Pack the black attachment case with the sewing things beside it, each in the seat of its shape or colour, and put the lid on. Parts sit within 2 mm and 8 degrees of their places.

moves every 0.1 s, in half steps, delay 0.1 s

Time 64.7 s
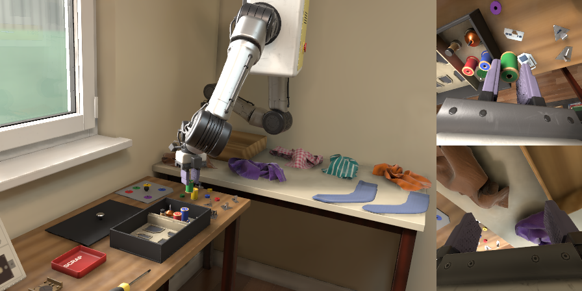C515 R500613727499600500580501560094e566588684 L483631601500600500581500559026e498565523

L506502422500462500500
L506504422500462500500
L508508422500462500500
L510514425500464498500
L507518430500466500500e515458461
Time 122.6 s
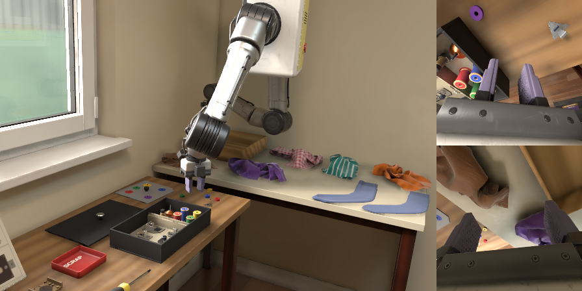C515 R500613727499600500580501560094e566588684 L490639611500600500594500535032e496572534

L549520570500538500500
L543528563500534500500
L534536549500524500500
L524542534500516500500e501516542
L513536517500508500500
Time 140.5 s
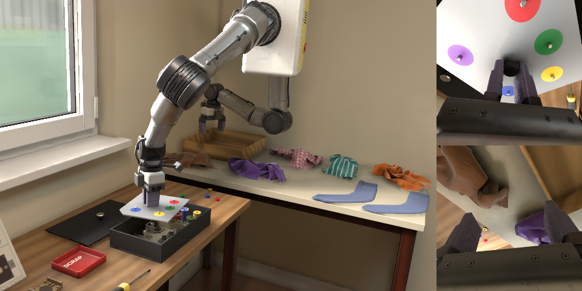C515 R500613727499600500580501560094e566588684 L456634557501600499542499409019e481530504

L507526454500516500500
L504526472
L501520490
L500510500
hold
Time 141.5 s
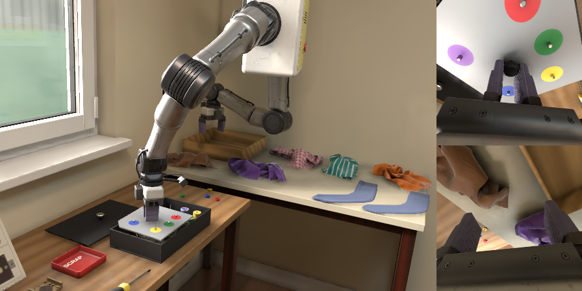C515 R500614727499600500580501560094e566588684 L457641550498600505531505405019e483531503

L500508498
L503506492
L503506492498500500500
L502508496496500498500
L500514500492500497500
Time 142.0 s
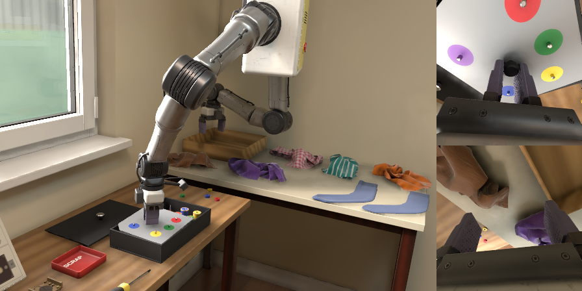C515 R500613727499600500580501560094e566588684 L457643549498600506532506405019e483532504

L500518500492500497500e485514515
L500522500494500498500
L500522500496500498500
L500518502
L500512502
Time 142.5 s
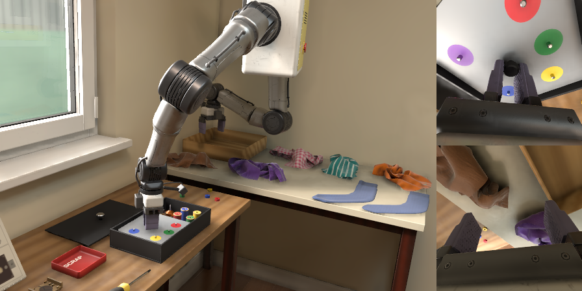C515 R500613727499600500580501560094e566588684 L457648549500600501532501405019e481536507

hold
hold
L498500500500500500517
hold
hold
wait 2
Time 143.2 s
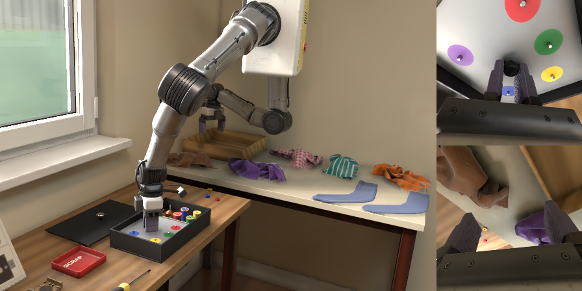C515 R500614727499600500580501560094e566588684 L457649549500600500532500405026e481537508

hold
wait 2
L500498500
L502486500
L502470500
L502460502
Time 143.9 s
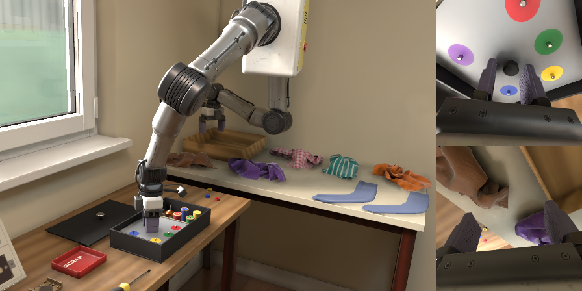C515 R500613727499600500580501560094e566588684 L457647550500600500532500405036e481535506

L502458506500500500510
L510468525
L519482546
L529492574500496500500
L535496593500490500500
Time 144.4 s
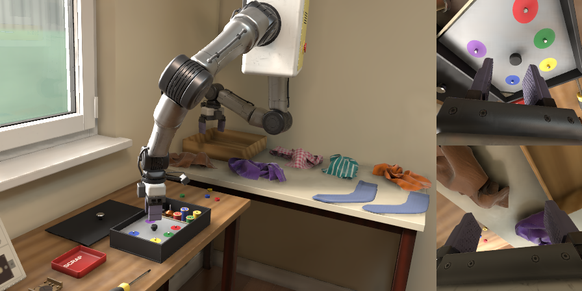C515 R500614727499600500580501560094e566588684 L459640556500600500532500405046e481534506

L539498601500484500500
L540500603500480498500
L540502603500478500500
L540502605500476500500
L540500605500476500500
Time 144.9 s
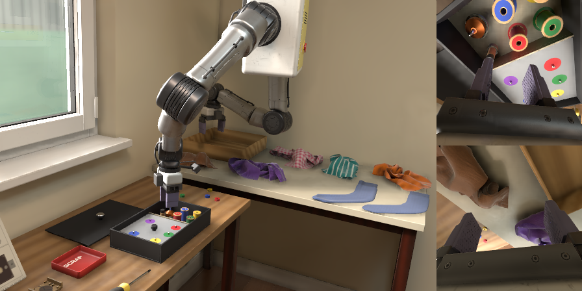C515 R500613727499600500580501560094e566588684 L469639581500600500546500411046e479548517

L540500605500476500500
L538500603500476500500
L540500603500476500500
L540500603500478500500e500556578
L540500603500478500500
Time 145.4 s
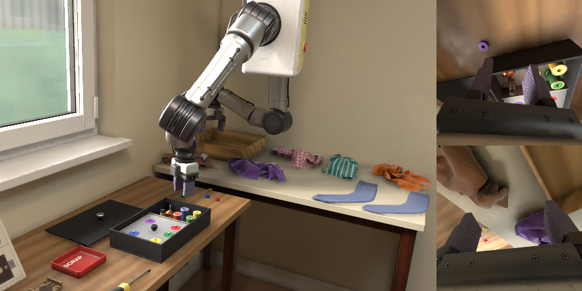C515 R500613727499600500580501560094e566588684 L480639608500600500564500423046e479563534

L538500603500476500500
L540500603500476500500
L542502605500478500500
L540502605500478500500
L538506603500476500500
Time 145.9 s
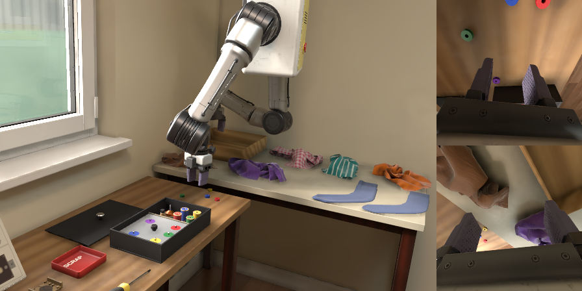C515 R500614727500600500580501560094e566588684 L490639635500600500578500438046e484576558

L539512601502476500500
L537524595502480500500
L534534585500482500500
L523544562500488500500
L515548539500492500500
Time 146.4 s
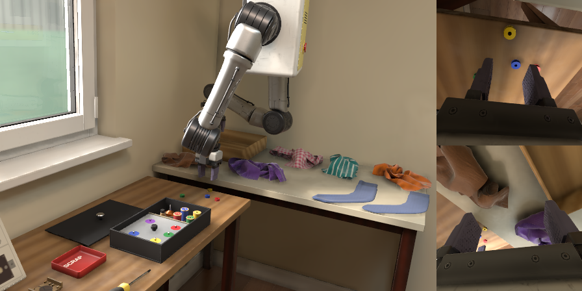C515 R500613727499600500580501560094e566588684 L500645659500600500589500454046e494583580

L507540517
L504526506
L500512500
hold
hold
